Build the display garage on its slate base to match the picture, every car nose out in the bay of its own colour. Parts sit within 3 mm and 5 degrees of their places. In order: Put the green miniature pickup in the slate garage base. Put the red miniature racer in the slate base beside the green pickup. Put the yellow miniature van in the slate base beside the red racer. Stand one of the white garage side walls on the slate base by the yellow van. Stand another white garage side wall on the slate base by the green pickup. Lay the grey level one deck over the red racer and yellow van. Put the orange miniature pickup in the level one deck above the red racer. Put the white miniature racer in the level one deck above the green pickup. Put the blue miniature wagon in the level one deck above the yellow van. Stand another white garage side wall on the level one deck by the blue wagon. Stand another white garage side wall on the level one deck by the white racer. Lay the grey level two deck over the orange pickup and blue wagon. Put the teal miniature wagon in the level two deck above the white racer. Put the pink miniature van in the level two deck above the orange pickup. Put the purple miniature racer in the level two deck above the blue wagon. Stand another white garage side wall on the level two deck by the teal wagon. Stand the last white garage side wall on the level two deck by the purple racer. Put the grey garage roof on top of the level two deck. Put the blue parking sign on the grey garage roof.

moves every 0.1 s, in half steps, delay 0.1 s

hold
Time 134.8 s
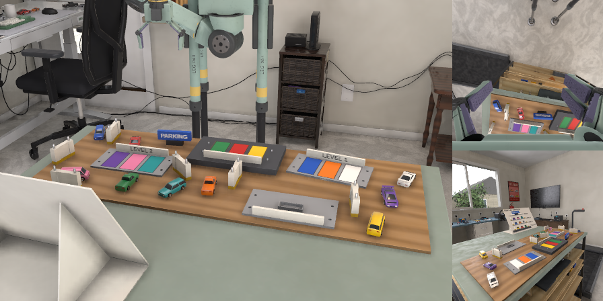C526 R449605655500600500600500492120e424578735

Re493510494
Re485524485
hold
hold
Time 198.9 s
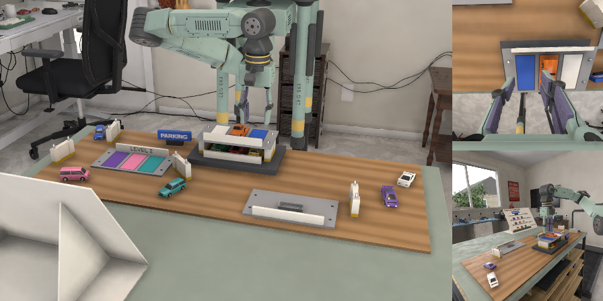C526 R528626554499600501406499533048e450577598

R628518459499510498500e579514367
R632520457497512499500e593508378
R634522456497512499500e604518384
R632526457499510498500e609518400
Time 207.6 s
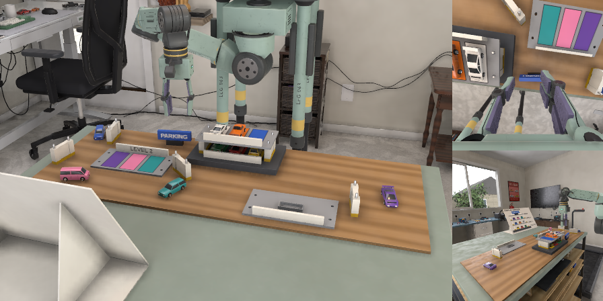C526 R466626575501600500401501514048e441587657

R377504548501484502500e529490566
R379510547501484502500e523502551
R378510545501484502500e516508541
R382516544501484502500e516500530
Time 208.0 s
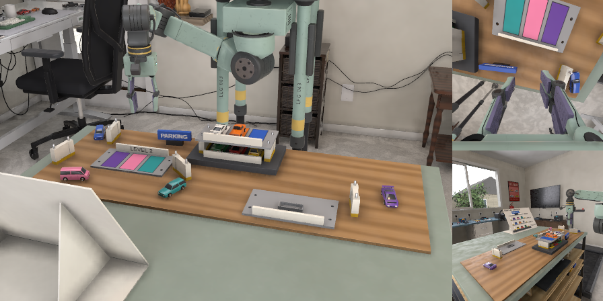C526 R438628586501600500400501502048e447587674

R382520544501484502500e512498521
R386526544501486502500
R393532541499486503500
R413538532499488503500
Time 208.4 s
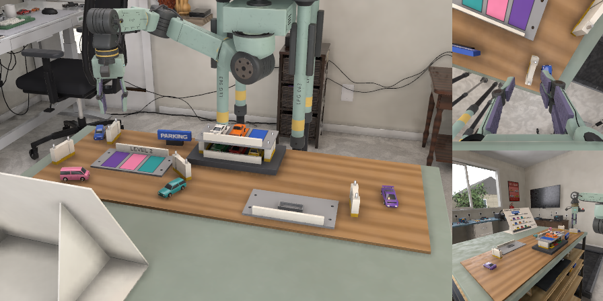C526 R414633595501600500400501491048e448590677

R435542522501492502500
R461540511501496502500
R482532504
R496518500
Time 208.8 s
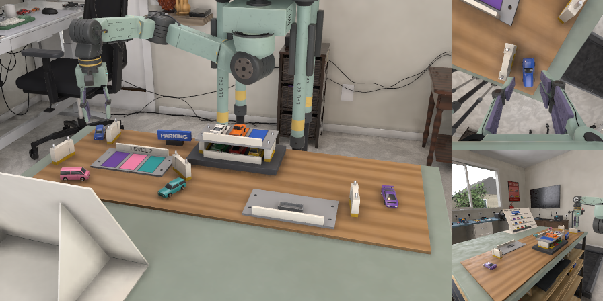C526 R405641598501600500401501487048e446595677

R499506498501498502500
hold
hold
hold
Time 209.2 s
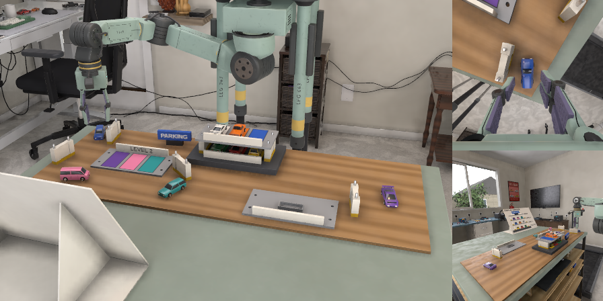C526 R405642598500600500401500486048e446595677

R500512500
R503524501
R503536501
R500542500
R500538500
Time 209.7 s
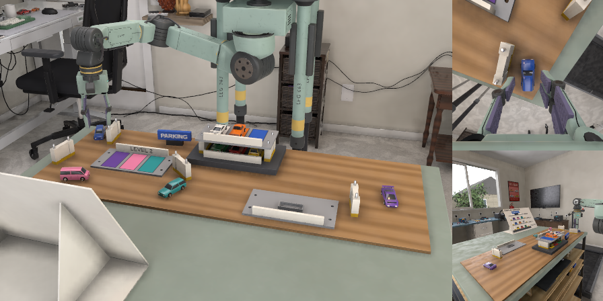C526 R405646598500600500401500486048e446597678

R500532500500500500476
R500520500
R500510500
R500504500
